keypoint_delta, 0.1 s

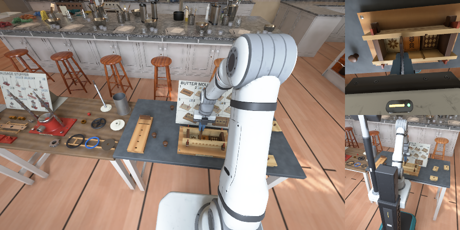R 167 628 493, -1 100 -5, 99 0 -10, 5. Base. Camera 1563, 0 72 69, 100 0 0

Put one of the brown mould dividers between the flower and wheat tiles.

R500503500505500500495500501 B500500500
